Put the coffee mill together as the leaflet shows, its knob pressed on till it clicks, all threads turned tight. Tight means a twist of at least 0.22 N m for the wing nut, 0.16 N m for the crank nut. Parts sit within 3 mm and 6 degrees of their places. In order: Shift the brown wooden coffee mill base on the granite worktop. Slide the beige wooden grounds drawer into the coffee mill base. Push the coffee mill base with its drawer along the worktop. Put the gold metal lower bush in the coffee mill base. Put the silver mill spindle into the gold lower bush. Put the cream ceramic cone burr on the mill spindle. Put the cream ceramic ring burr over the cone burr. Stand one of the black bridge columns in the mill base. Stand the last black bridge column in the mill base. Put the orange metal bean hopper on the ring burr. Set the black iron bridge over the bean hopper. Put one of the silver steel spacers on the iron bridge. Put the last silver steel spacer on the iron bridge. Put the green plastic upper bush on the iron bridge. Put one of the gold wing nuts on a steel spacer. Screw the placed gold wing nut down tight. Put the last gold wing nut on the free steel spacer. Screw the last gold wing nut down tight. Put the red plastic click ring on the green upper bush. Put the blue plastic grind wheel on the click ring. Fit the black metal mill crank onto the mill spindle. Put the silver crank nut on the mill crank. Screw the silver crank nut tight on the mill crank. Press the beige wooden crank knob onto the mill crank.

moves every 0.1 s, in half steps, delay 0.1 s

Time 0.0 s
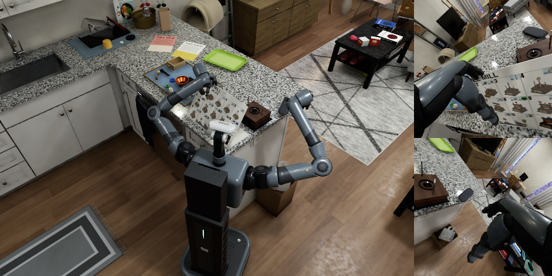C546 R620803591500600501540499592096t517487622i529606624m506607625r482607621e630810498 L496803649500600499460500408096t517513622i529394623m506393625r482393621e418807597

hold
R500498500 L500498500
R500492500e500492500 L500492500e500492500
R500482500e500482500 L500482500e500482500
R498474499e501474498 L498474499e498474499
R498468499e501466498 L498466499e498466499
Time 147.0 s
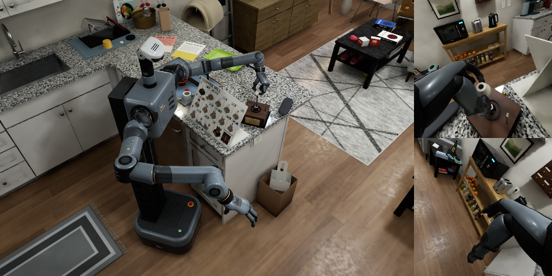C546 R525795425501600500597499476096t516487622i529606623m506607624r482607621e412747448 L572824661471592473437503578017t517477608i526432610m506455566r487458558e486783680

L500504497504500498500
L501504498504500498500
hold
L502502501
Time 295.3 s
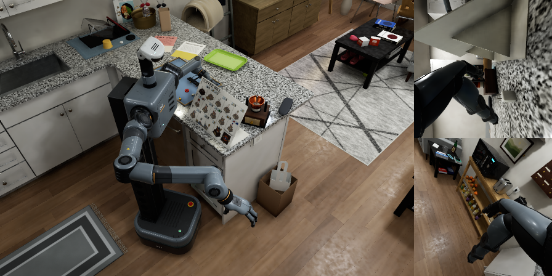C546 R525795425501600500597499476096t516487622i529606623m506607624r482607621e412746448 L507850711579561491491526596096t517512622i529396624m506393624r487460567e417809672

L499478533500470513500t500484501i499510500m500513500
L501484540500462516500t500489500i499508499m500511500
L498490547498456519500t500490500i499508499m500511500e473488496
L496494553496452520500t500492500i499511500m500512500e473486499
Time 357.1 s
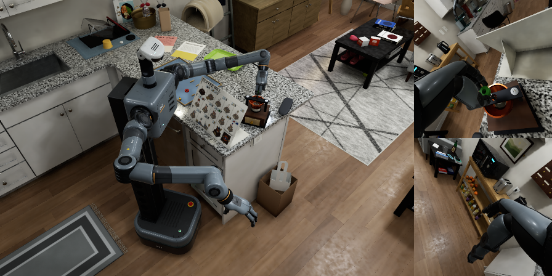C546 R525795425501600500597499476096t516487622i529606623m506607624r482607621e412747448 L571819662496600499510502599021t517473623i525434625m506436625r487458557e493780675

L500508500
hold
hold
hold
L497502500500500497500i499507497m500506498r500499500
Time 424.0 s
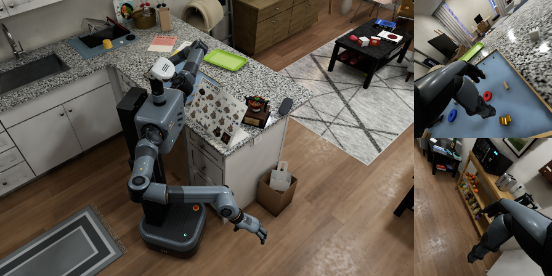C546 R536817417501600500597499476096t516487622i529606623m506607624r482607621e423768439 L448854727511599513432517428075t517499623i528407625m506407625r487460567e480752680

L493474492495514503500t500486500i499512500m500512500
L489492488493522505500t500487500i499512500m500512500
L483510486495528506500t500489500i499512500m500512500
L480524484494530508500t500497500i500502500m500501500
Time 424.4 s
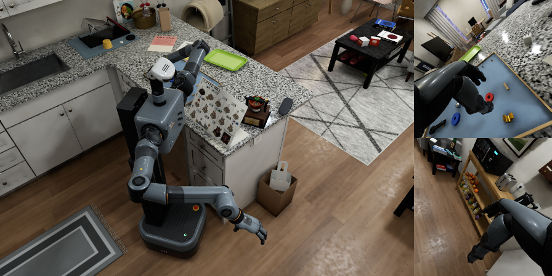C546 R536817416501600500597499476096t516487622i529606623m506607624r482607621e423768439 L447849725509599509425513435051t517486623i527419625m506419624r487460567e481751679

L480528484492530509500t501486498i499507499m500506499r500500498
L483530483495530509500t500499500i500503500m500503500r500501500
L485532483495528509500t500496500i500504500r500501500
L489530486497524507500t501486497i499510499m500509498r500500498
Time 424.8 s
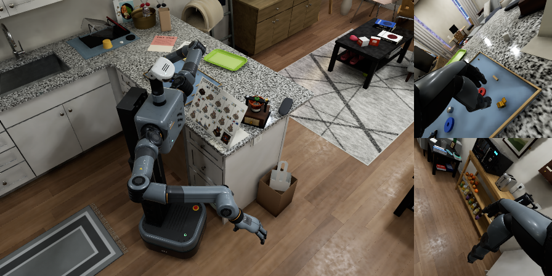C546 R536817417501600500597499476096t516487622i529606623m506607624r482607621e423768439 L443855722504600503411505454032t517476623i526427624m506426624r487460566e476754682

L490526490498520506500t500502500i500499500m500500501r500499501
L494520495498514506500t500506501i500497500m500498501
L497516497499508504500m500496501r500500502
L498508499
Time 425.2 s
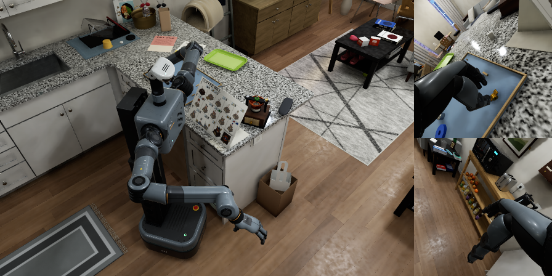C546 R536817417501600500597499476096t516487622i529606623m506607624r482607621e423768439 L440860719499600500405499468030t517475623i526429624m506428625r487460566e472756684

hold
L500500500
hold
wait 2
L498502499500494500500t500499500i500501500
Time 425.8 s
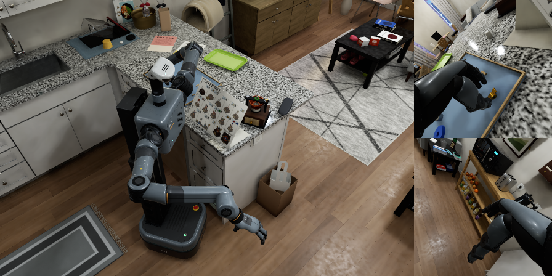C546 R536817417501600500597499476096t516487622i529606623m506607624r482607621e423768439 L440862719499600500405499469036t517479624i526427624m506427624r487460567e471756684

L500504497500488500500t500495499m500502499r500500499
L500504497500484500500t500497500m500502500
L500504497500480500500m500501500
L498506496500478500500t500495500i500502500m500502500r500500499
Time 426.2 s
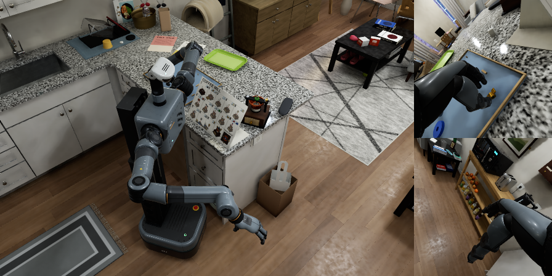C546 R536817417501600500597499476096t516487622i529606623m506607624r482607621e423768439 L440862719499600500407499462032t517476623i526428624m506429624r487460566e472756684

L498506496500478500500t500501500i500499500m500500501r500500501
L500504497500482500500t500496499i500502500m500502500r500500499
L498504499500486500500t500502500m500501500r500500501
hold
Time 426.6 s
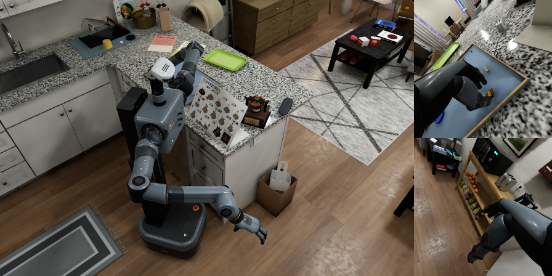C546 R536817417501600500597499476096t516487622i529606623m506607624r482607621e423768439 L440863718498600500415499448029t517475623i526428624m506429625r487460566e473755683

L500504500
L500516500
L500528500
L500526500
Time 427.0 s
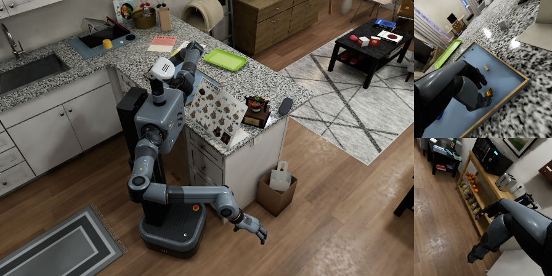C546 R536817417501600500597499476096t516487622i529606623m506607624r482607621e423768439 L440865718499600500416499445029t517476623i526430624m506430624r487460567e472756684

L500514500
L500504500
hold
Lt500496500i500504500m500505500
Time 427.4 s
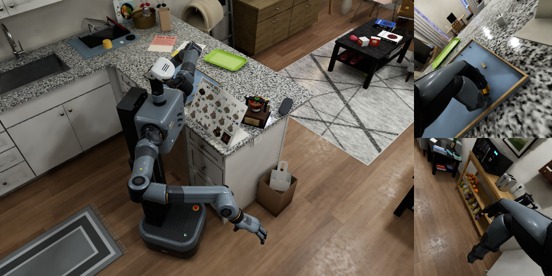C546 R536817417501600500597499476096t516487622i529606623m506607624r482607621e423768439 L439869718498600500416499445029t517476623i526430624m506430624r487460567e470757684

hold
Li500504500m500505500
Lt500496500i500504500m500505500
Li500504500m500505500
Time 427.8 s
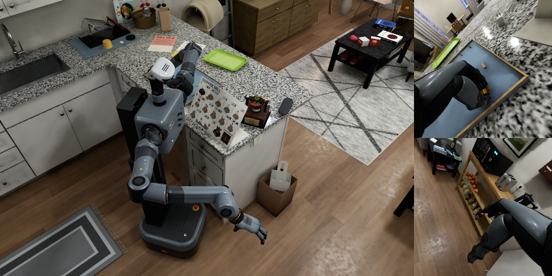C546 R536817417501600500597499476096t516487622i529606623m506607624r482607621e423768439 L439869718498600500416499445022t517473623i525434624m506435624r487460567e470757684

Lt500496500i500504500m500505500
L500502500t500496500i500504500m500505500
Lt500501500i500504500m500499500
L500502500t500499500i500501500m500501500
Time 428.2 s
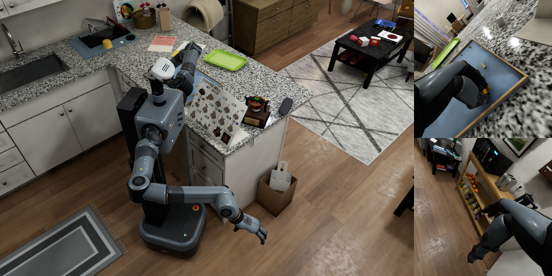C546 R536817417501600500597499476096t516487622i529606623m506607624r482607621e423768439 L439869718498600500416499445015t517471624i525438625m506440625r487460567e470757684

Lt500494498i500501499m500503498r500500499
Lt501489498i500503499m500506498r500500497
Lt501487496i500505498m500507497
Lt501488497r500500497
